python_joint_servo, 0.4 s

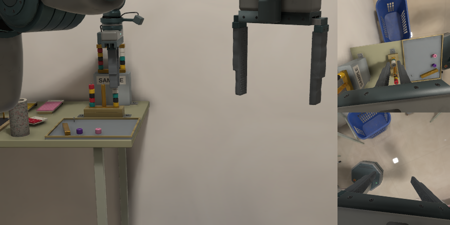R joints -2 108 4 130 -75 80 -140, 389 -460 1036, 0 0 -100, 0 -100 0, 128. L joints 85 27 -86 52 86 -88 -32, 788 288 907, 0 0 -100, -84 -55 0, 26. Torso joints 702. Camera -477 -885 1244, 77 59 -25, 60 -80 -2
right.servo_j([-0.043, 1.878, 0.073, 2.267, -1.315, 1.394, -2.451])
right.gripper.move(0.128)
left.servo_j([1.478, 0.463, -1.506, 0.901, 1.492, -1.538, -0.556])
left.gripper.move(0.026)
torso.move(0.702)

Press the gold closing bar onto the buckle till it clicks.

right.servo_j([-0.045, 1.876, 0.071, 2.269, -1.319, 1.392, -2.449])
left.servo_j([1.504, 0.413, -1.531, 0.867, 1.517, -1.542, -0.563])
torso.move(0.704)
